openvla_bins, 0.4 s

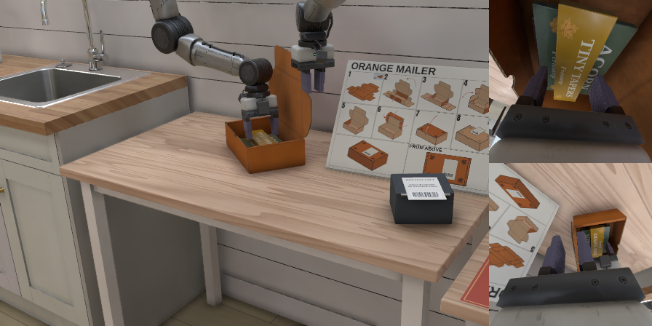R 172 -192 1503, 4 93 36, -96 14 -24, 22. L 50 -87 1711, 10 97 20, 96 -15 23, 66. Base. Camera 1395, -6 -93 -36

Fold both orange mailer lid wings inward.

128 128 128 128 128 128 60 119 69 142 134 127 130 76 128 128 128
